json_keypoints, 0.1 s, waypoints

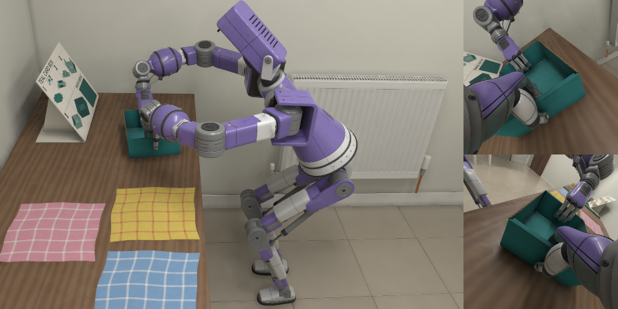R 586 -192 25, 0 -2 -100, -16 99 -2, 3, tips 15 38 123, 21 56 124, 4 57 123, -13 57 121. L 554 26 43, 0 3 -100, -13 99 3, 20, tips 16 -29 122, 20 -63 123, 4 -65 122, -13 -67 121. Base. Camera 471 1662 1051, -11 -84 -54, -99 10 6
{"right": {"points": [586.5, -189.7, 145.5, 588.2, -203.6, 25.7, 584.5, -180.4, 25.3], "thumb": [15.3, 37.9, 123.4], "index": [20.9, 56.3, 124.5], "middle": [4.4, 56.6, 123.3], "ring": [-13.1, 57.5, 121.3]}, "left": {"points": [554.5, 23.0, 163.1, 551.7, 46.3, 43.8, 556.8, 6.5, 42.6], "thumb": [15.7, -28.8, 122.4], "index": [20.3, -63.0, 123.2], "middle": [4.3, -64.8, 122.5], "ring": [-12.6, -67.3, 120.8]}, "base": [0.0, 0.0, 0.000]}

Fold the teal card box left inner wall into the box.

{"right": {"points": [586.1, -187.4, 141.7, 587.2, -199.4, 21.9, 583.9, -179.5, 21.6], "thumb": [14.9, 64.8, 111.1], "index": [19.6, 41.2, 117.6], "middle": [4.5, 47.5, 118.8], "ring": [-12.2, 55.4, 120.2]}, "left": {"points": [554.7, 16.5, 153.1, 552.3, 34.9, 33.9, 555.4, 10.0, 32.6], "thumb": [16.7, -46.1, 117.3], "index": [20.5, -57.8, 122.0], "middle": [4.2, -64.1, 122.2], "ring": [-12.6, -67.2, 120.9]}, "base": [-0.1, 0.2, 0.000]}
